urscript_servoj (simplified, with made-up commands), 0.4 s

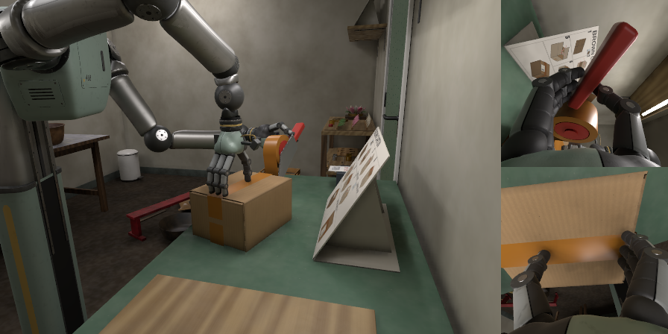R joints 104 27 -121 101 -64 7 -68, 522 -151 151, 0 -1 -100, -64 -77 0, 110, tips 0 -65 145, 23 63 147, 0 63 146, -23 63 146. L joints 27 -11 38 72 -72 -23 167, 730 124 214, 74 -67 0, -4 -6 100, 19, tips 0 19 144, 23 -9 145, 0 -17 147, -23 -27 149. Torso joints 784. Base. Camera 520 -1016 427, 5 96 -26, 100 -6 -3
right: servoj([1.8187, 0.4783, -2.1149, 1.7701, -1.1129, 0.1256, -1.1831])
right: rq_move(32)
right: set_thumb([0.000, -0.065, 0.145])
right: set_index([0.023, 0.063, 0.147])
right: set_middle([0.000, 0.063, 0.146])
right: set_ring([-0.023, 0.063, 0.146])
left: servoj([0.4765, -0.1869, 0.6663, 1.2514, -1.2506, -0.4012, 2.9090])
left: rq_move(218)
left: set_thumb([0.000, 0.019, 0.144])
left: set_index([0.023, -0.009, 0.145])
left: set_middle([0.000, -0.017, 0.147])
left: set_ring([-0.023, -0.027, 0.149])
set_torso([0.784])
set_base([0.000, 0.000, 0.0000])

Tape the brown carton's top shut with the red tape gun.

right: servoj([1.8127, 0.4820, -2.1185, 1.7723, -1.1050, 0.1170, -1.1858])
right: rq_move(33)
right: set_thumb([0.000, -0.066, 0.146])
right: set_index([0.023, 0.063, 0.146])
right: set_middle([0.000, 0.062, 0.146])
right: set_ring([-0.023, 0.060, 0.147])
left: servoj([0.4372, -0.2193, 0.6290, 1.3319, -1.2415, -0.4160, 2.8426])
left: rq_move(249)
left: set_thumb([0.000, -0.006, 0.133])
left: set_index([0.023, -0.008, 0.145])
left: set_middle([0.000, 0.000, 0.141])
left: set_ring([-0.023, 0.004, 0.136])
set_base([0.000, 0.000, -0.0001])
